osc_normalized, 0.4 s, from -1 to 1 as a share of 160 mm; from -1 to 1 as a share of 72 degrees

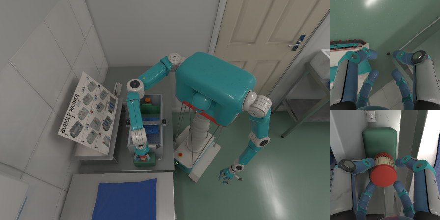R 559 -78 940, 4 0 -100, 100 -8 4, 50, tips 0 -32 123, 31 0 123, 0 32 123, -32 0 123. L 176 372 413, 45 -15 -88, 57 80 16, 40, tips 0 27 123, 26 0 123, 0 -26 123, -26 0 123. Base. Camera 754 269 1883, -44 -39 -81, -65 76 -1

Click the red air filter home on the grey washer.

[-0.189, -0.058, 0.545, 0.005, 0.006, 0.000, 0.20, 0.000, 0.000, 0.000, 0.000, 0.000, 0.000, 0.000, 0.000, 0.000, 0.017, 0.000, -0.001, 0.000, 0.000, 0.000, 0.000, 0.000, 0.000, 0.38, 0.000, 0.000, 0.000, 0.000, 0.000, 0.000, 0.000, 0.000, 0.000, 0.000, 0.000, 0.000, 0.000, 0.000, 0.000]
